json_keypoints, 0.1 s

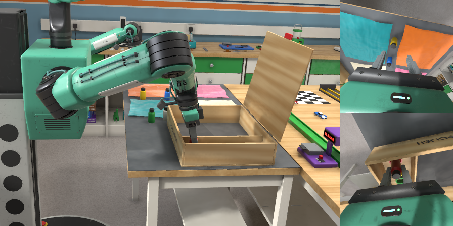R 507 -150 75, 21 0 -98, 3 100 1, 29. L 369 575 145, 21 -1 -98, 2 100 -1, 61. Base. Camera 211 -1446 628, 15 93 -33, 99 -14 5
{"right": {"points": [481.6, -150.2, 192.3, 506.6, -174.8, 75.0, 508.1, -126.0, 75.2]}, "left": {"points": [344.1, 576.8, 261.9, 370.3, 615.8, 144.3, 368.4, 534.9, 144.9]}, "base": [0.0, 0.0, 0.000]}

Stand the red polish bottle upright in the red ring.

{"right": {"points": [481.5, -150.5, 186.6, 506.8, -173.5, 69.3, 508.2, -127.6, 69.6]}, "left": {"points": [344.2, 576.9, 261.7, 370.5, 615.8, 144.1, 368.6, 534.9, 144.7]}, "base": [0.1, 0.0, 0.000]}
